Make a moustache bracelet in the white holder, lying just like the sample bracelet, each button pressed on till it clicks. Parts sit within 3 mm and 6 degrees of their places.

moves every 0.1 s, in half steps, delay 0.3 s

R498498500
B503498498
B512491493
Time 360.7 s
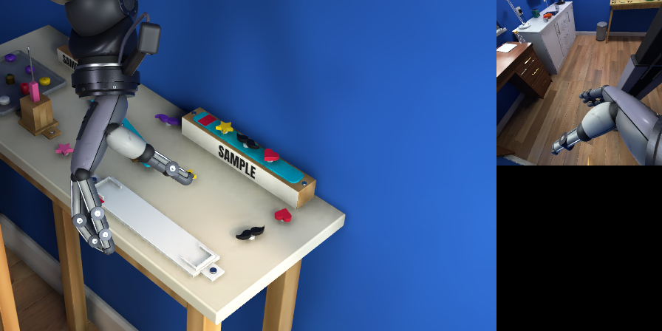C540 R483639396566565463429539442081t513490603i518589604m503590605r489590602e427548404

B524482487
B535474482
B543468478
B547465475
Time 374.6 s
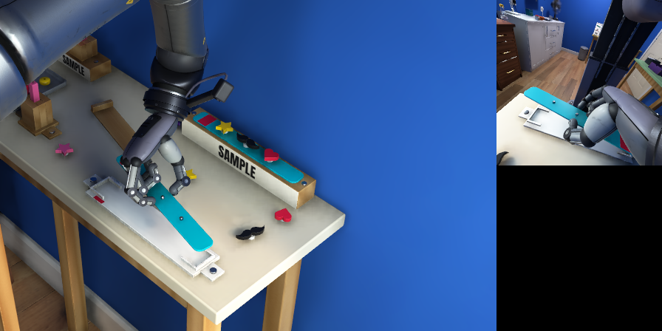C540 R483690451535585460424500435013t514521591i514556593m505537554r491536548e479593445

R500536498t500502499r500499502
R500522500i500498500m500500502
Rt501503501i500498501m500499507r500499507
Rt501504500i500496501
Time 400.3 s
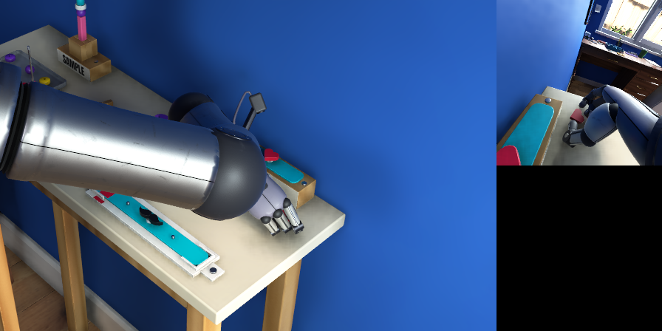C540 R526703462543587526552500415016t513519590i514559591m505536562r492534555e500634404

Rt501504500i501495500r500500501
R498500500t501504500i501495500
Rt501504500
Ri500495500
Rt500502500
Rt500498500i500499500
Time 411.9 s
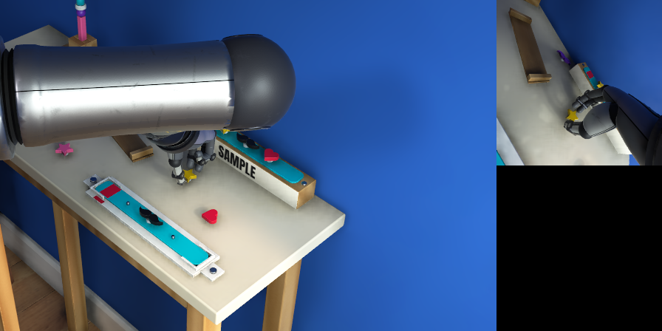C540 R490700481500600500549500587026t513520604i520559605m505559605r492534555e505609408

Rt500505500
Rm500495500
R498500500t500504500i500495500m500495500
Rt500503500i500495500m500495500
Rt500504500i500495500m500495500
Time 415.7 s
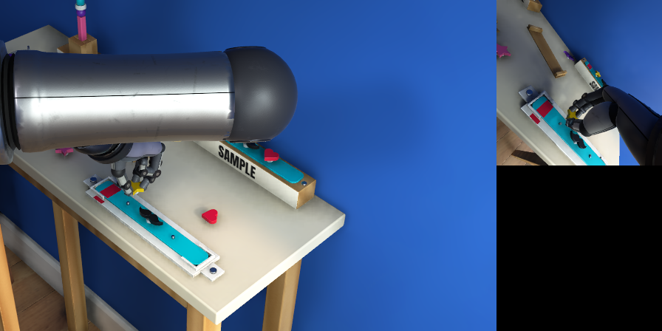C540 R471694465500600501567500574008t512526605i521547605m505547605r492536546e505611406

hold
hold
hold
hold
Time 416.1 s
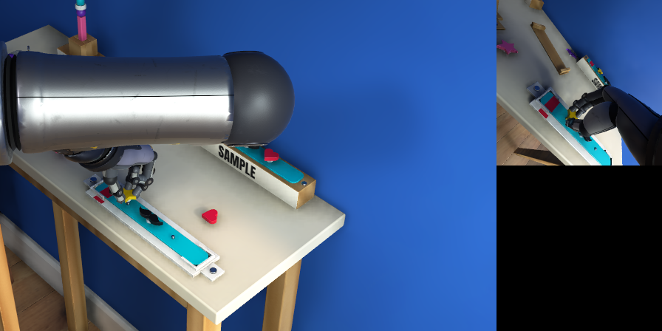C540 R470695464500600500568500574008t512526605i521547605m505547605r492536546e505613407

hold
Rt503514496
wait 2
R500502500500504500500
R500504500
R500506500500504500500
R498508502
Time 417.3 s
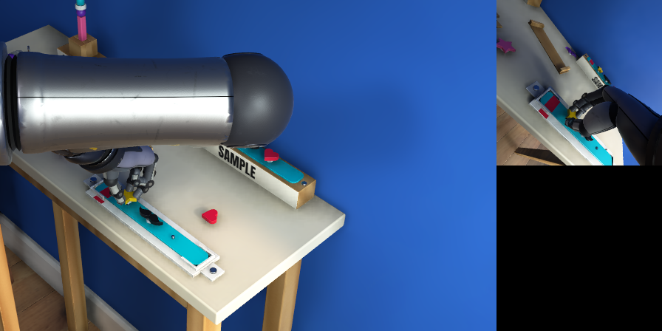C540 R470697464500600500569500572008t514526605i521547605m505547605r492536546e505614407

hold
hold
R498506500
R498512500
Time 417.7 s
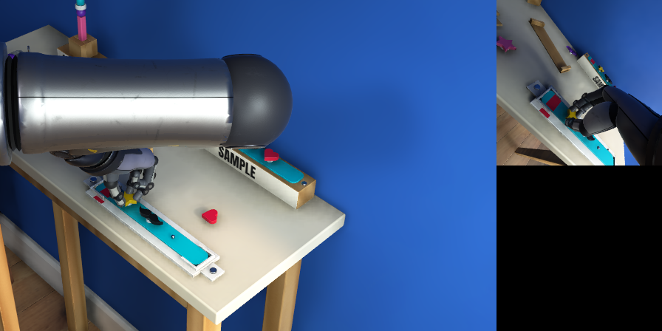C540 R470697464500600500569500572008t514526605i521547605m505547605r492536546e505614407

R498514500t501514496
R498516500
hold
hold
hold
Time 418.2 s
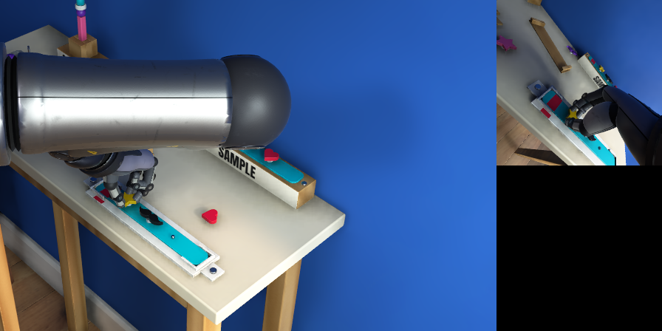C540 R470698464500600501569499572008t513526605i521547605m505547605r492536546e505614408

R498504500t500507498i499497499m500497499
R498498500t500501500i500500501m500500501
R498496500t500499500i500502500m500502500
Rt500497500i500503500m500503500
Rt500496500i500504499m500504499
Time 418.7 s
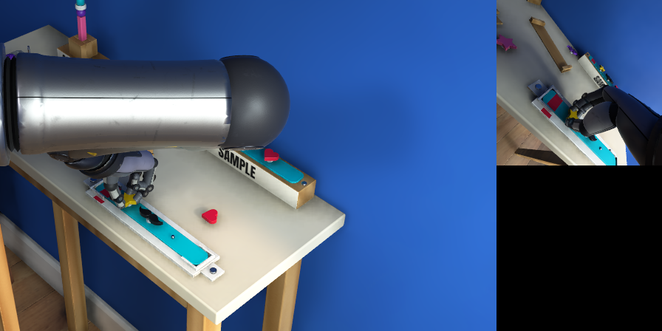C540 R470698464500600501569499572009t513525605i521547605m505547605r492536546e505614408

Rt500493500i500510500m500510500r500499502
Ri500510500m500511500r500498505
Rt500497499i499508500r500497506
Rr500498505
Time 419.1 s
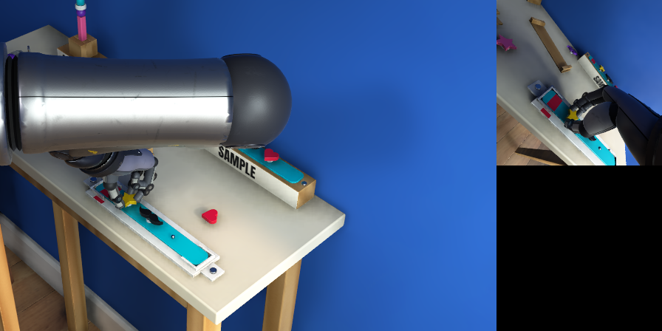C540 R470698464500600500569500572016t513522605i521550605m505550605r492536546e505614408

Rt500501500r500500504
R500496500t500497500i500504500m500504500r500501503
R500488500500502498500
R502480500500506498500e503496492
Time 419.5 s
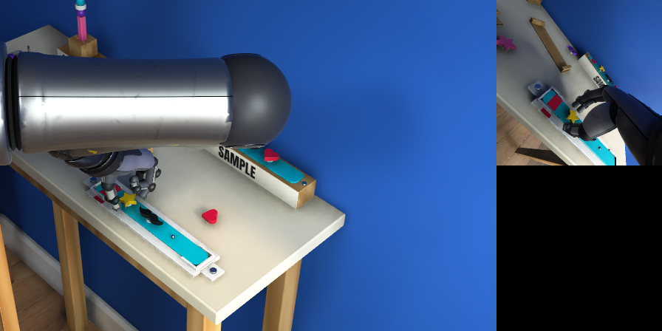C540 R470698464500600500569500572029t513518604i520560605m505560605r492533553e505614408

R508472499500516500500m500501500
R514470497500530500500
R526474496500548500500
R534482495500562500500
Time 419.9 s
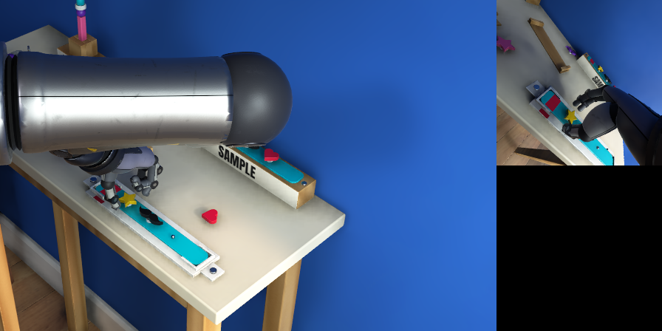C540 R470696464500600500571499571036t513515604i520563605m505564605r492534555e505613407

R542490494500574500500
R545496492500582500500e493526511
R547498491500586500500
R547498491500586500500
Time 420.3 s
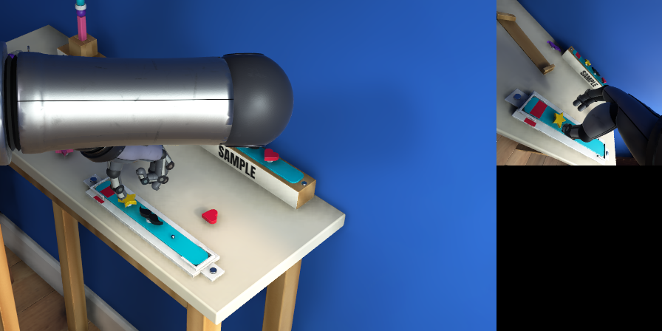C540 R475692464500600501587500549036t513515604i520563605m505564605r492534555e505614408

R547498491500586498500
R547500491498586500500
R547500491498586500500e495504515
R547500491500584500500e496488520
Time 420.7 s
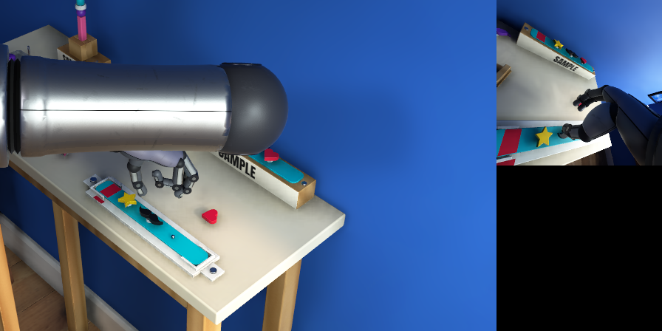C540 R483692462500600501600500502036t513515604i520563605m505564605r492534555e504618409

R547500491500582498500e496482522
R543502492500578498500e496482520
R538508494500566500500e496486518
R528514495500552500500
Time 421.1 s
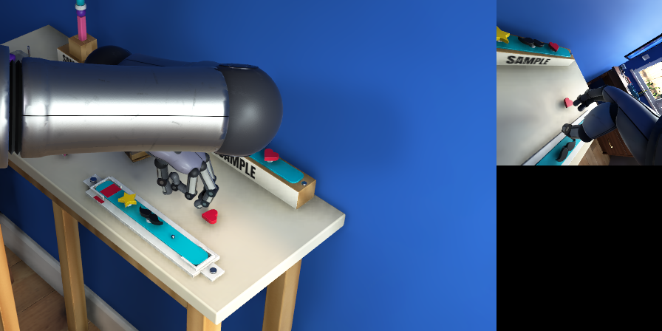C540 R491692461500600500589500454036t513515604i520563605m505564605r492534555e503617412

R518518496500532500500
R508518499500518500500
R502512500
hold
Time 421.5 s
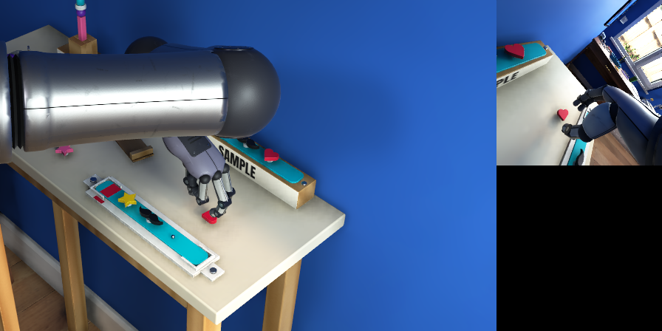C540 R498694459500600500566500425036t513515604i520563605m505564605r492534555e502616415

hold
hold
hold
hold
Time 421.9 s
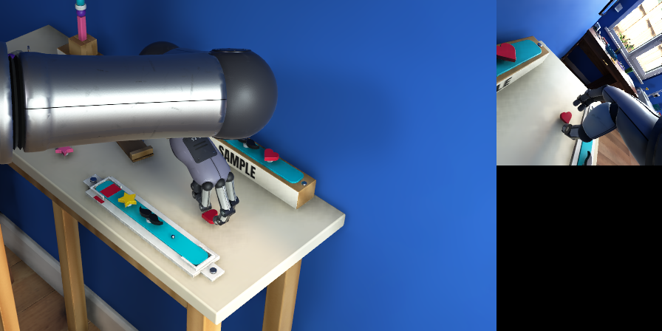C540 R498696459500600500562500422036t513515604i520563605m505564605r492534555e502617415

hold
R498508500t500502500i500499500
R498518500t500506500i499497500m500497500
R498522500t500501500i500499500m500499500
R498518500t500505500i500497500m500497500
R498510500t499500500i500499500
Rt500504500i500498500
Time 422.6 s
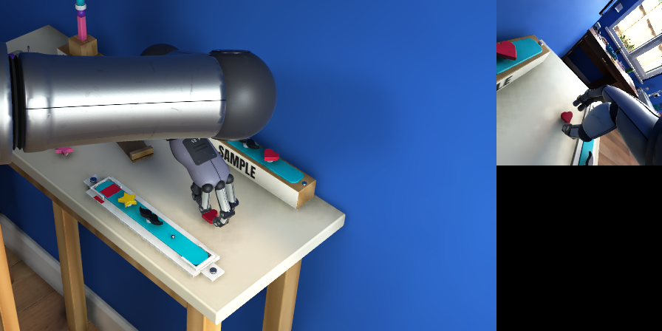C540 R498698459500600500562500422031t513518604i520562605m505563605r492534555e501618416

Rt500499500
hold
hold
R498500500t500504500i500495500m500496500
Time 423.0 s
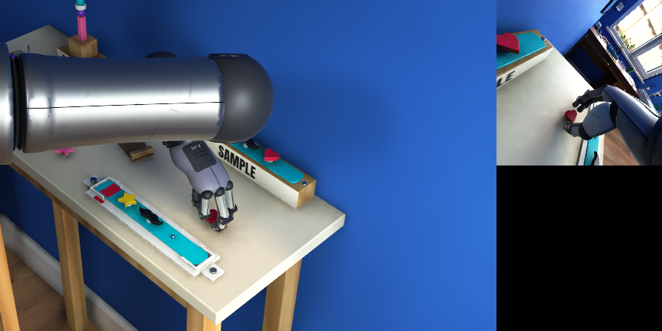C540 R498700459500600500562500422028t513520604i520560605m505560605r492534555e501619416

Rt500504500
Rt500504500i500495500m500495500
Rt500504500i500495500m500495500
Ri500495500m500495500
Rt500503500i500495500m500495500
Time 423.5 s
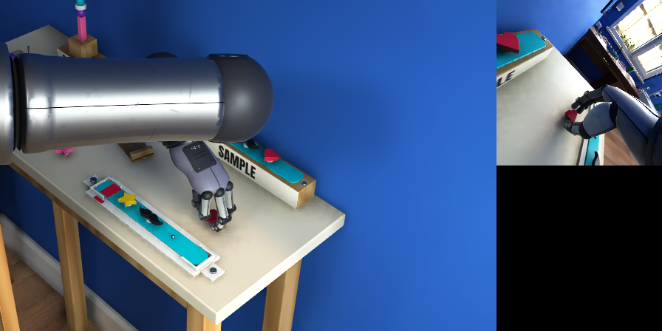C540 R498700459500600500562500422020t513523604i520555605m505557605r492534555e501619416

Rt499500500i500499500m500499500
Rt500505499i499498499m500499499
Rt501511497i499496498m500497498r500500498
Rt502514496i499494498m500495498
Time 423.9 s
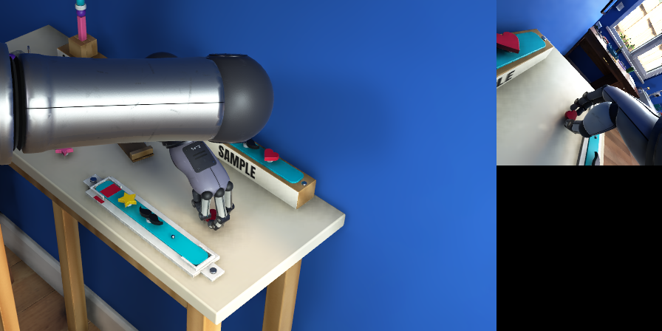C540 R498700459500600500562500422016t513523605i520552606m505553606r492534555e501619416

Rt501512496r500500498
Rt501512497i499493498m500494498r500500498
Rr500500498
Rt501511497r500500498
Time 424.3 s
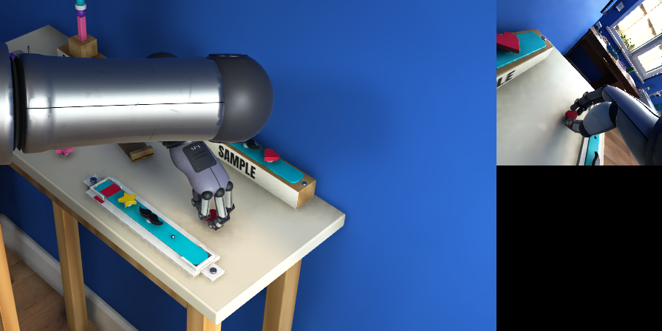C540 R498700459500600500562500422014t513526604i520552605m505553605r492534553e501619416

Rr500500498
hold
Rr500500498
hold
hold
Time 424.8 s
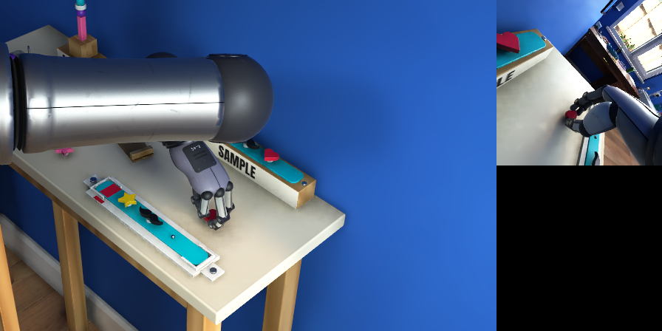C540 R498700459500600500562500422014t513526604i520551605m505553605r492534550e501619416

Rr500501498
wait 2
R498490500
R498478500500498500500r500501499
R494466497500492500500
R489460493500482500500
R483464486500466498500
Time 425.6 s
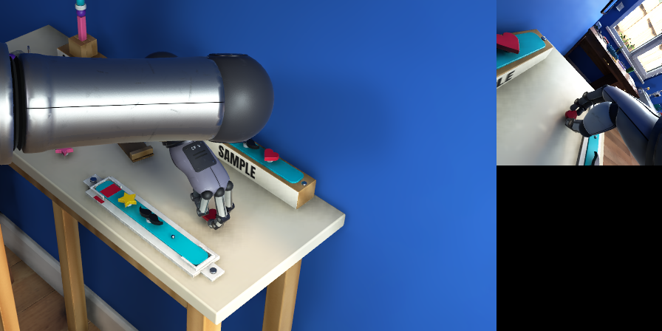C540 R498699459500600500562500422014t513526604i520551605m505553605r492535547e501618416

R476470478500450498500
R469482471500436500500
R462490465498426500500e514478460
R460498464498420500500e512486459
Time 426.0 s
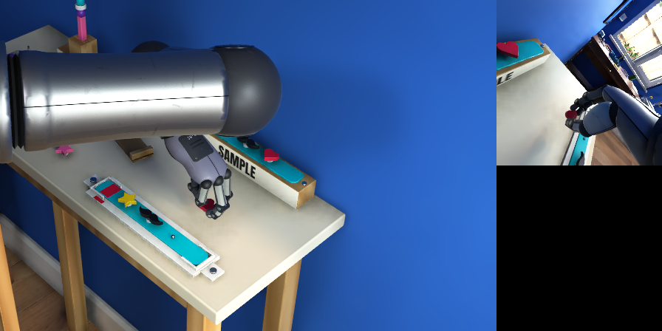C540 R496693457501600500574500433014t513526604i520551605m505553605r492536547e503614413

R461502466498420500500
R463508469500430500500
R469512475500444500500
R478516484500462500500
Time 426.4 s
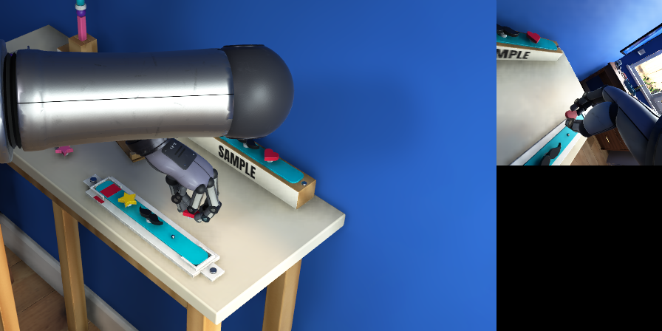C540 R491692452500600500596499471014t513526604i520551605m505553605r492536547e505611406

R487516491500476500500
R494512497
hold
hold
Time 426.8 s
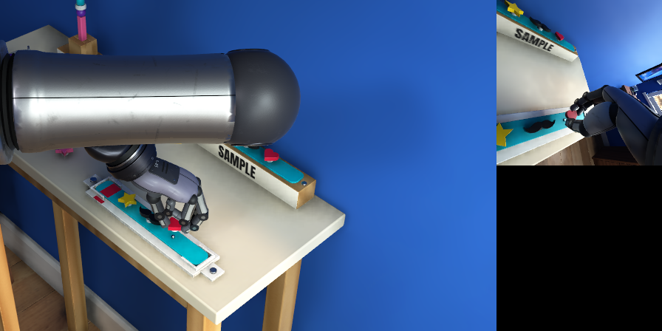C540 R487695448501600500600499498014t513526604i520551605m505553605r492536547e506610403

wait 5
R498500500500502500500
R498502500500506500500
R498506502
R498506502
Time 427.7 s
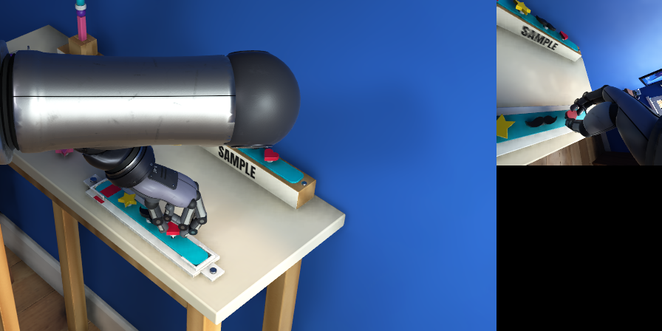C540 R487695448500600500600500500014t513526604i520551605m505553605r492536547e506610403

R498506502
R498504500
R498504500
hold
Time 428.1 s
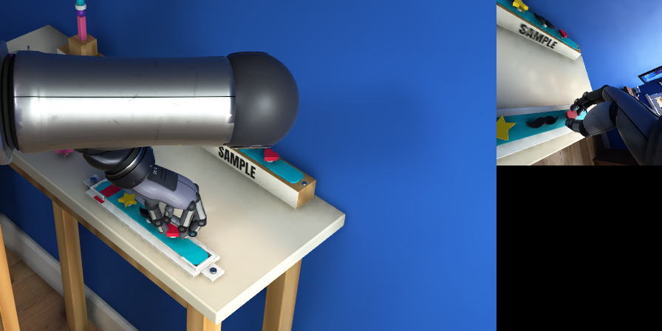C540 R487697448500600500600500497014t513526604i520551605m505553605r492536547e506611404

hold
hold
R498504500
R498510500
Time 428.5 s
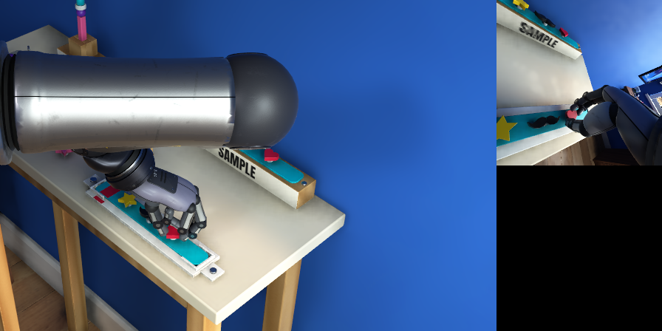C540 R487697448500600500600500497014t513526604i520551605m505553605r492536547e506611404

R498514500
R498516500
hold
hold
hold
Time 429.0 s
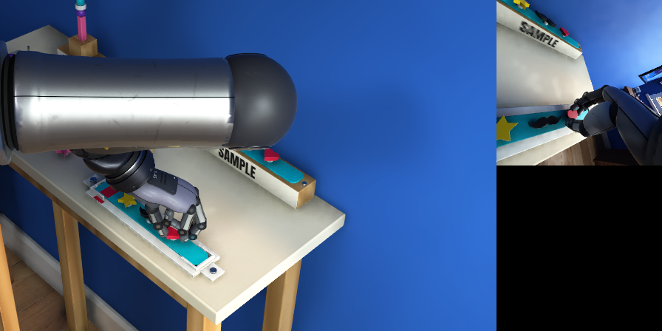C540 R487698448501600501600499497013t513526604i520551605m505553605r492536547e506612405

R500502500t501506498i499497499m500497499
R500496500t500499500i500499500m500499500
R498494500t500499500i500502500m500501500
Rt500498500i500503500m500503500
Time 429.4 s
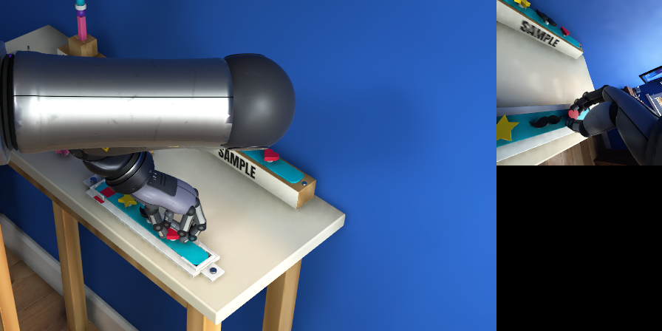C540 R487698448501600501600499497013t513526604i520550605m505552605r492536547e506612405

Rt500497500i500504500m500504500
R498498500t500493500i500509500m500508500r500499502
Rt500494500r500498505
Rr500498507
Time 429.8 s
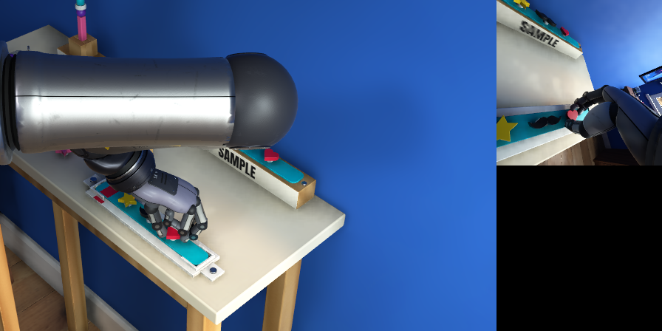C540 R487698448500600500600500497018t513523604i520553605m505554605r492536547e506612405

hold
R498498500t500497500i500504500m500503500r500500504
R498490500t500491500i500509500m500509500
R498478500
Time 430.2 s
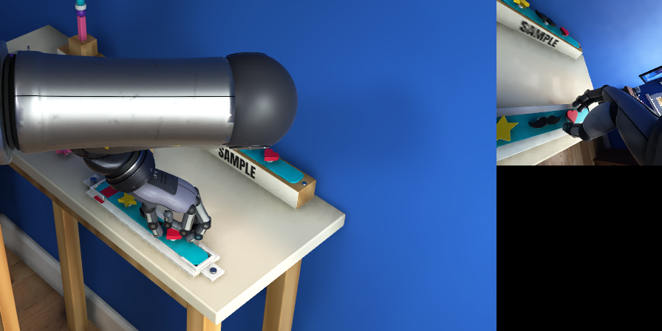C540 R487698448500600500600500497031t513517604i520561605m505562605r492534552e506612405

R498462500r500500501
R496448498e504476482
R491432495e506470475
R489420491
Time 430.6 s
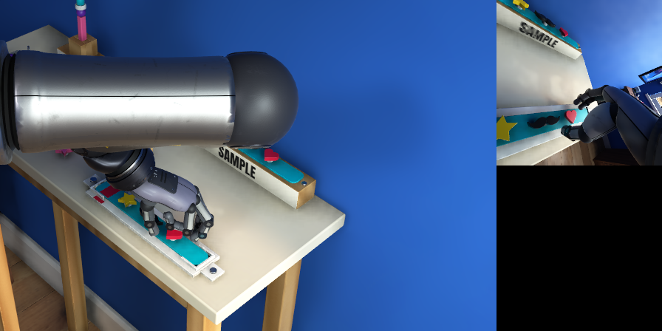C540 R487696448500600500600500497047t512510604i520569605m505569605r492534555e506610404

R485416487
R483418486
R485432485
R487448489
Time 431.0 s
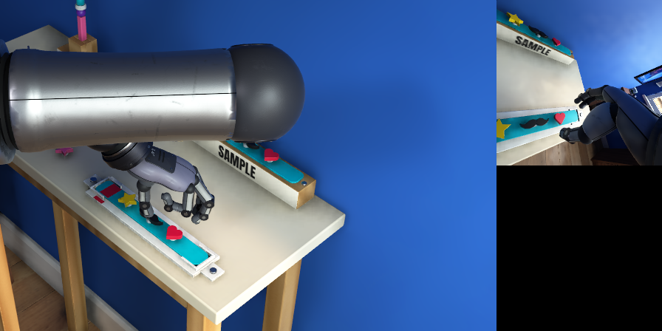C540 R486685447500600501600500497049t513508604i520570605m505571605r492534555e507604399

R491468493
hold
hold
hold
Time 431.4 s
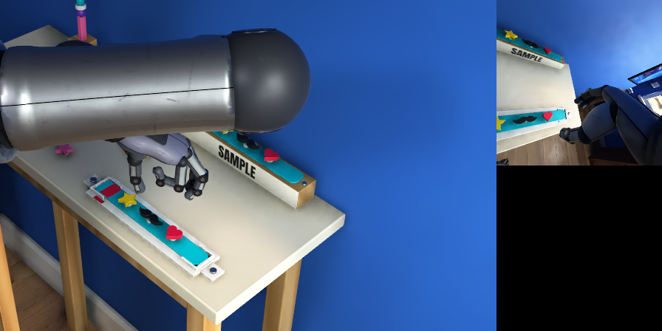C540 R484674445500600501600500497049t513508604i520570605m505571605r492534555e507599396

hold
hold
hold
hold
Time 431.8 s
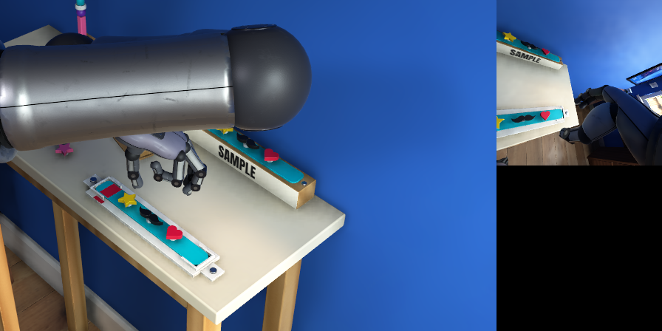C540 R483673444500600500600500497049t513508604i520570605m505571605r492534555e507599396

hold
hold
hold
hold
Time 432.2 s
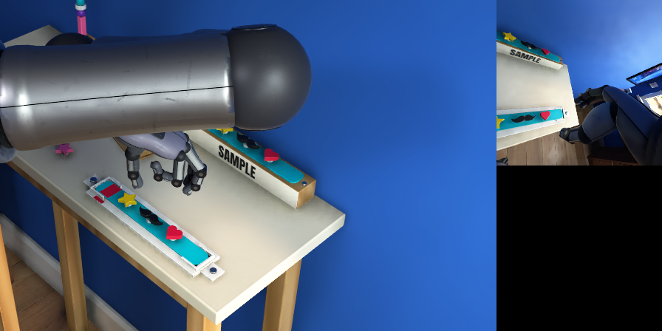C540 R483673444500600500600500497049t513508604i520570605m505571605r492534555e507599396

hold
hold
hold
hold
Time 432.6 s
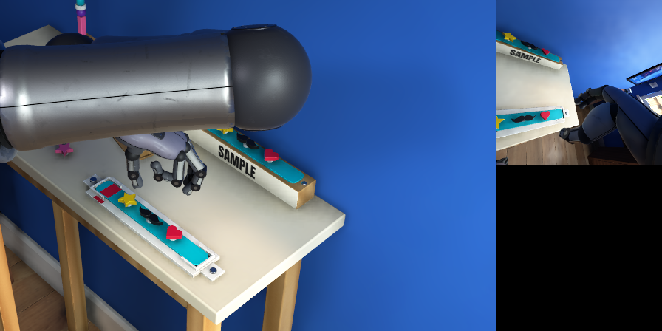C540 R483673444500600500600500497049t513508604i520570605m505571605r492534555e507599396

done
